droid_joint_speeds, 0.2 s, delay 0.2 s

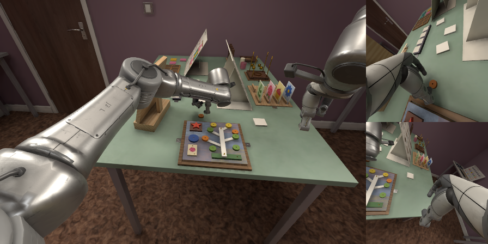R joints 126 57 -109 105 -93 64 -96, 604 -118 242, 0 0 -100, 98 -18 0, 24, tips 15 23 122, 17 79 124, 6 47 80, -11 43 71. L joints 90 32 -103 60 71 -75 109, 847 228 42, 0 -1 -100, -58 -82 1, 22, tips 15 -24 122, 17 -78 124, 7 -47 80, -11 -43 71. Torso joints 615. Base. Head 23 37. Camera 137 33 527, 73 31 -61, 39 -92 0

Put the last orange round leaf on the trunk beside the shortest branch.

[0.00, 0.00, 0.00, 0.00, 0.00, 0.00, 0.00, 0.77, 0.000, 0.000, 0.000, 0.000, 0.000, 0.000, 0.000, 0.000, 0.000, 0.000, 0.000, 0.000, -0.02, -0.06, 0.00, -0.11, 0.02, -0.04, 0.04, 0.78, 0.000, 0.000, 0.000, 0.000, 0.000, 0.000, 0.000, 0.000, 0.000, 0.000, 0.000, 0.000, 0.000, 0.000, 0.000, 0.00, 0.00, 0.00]
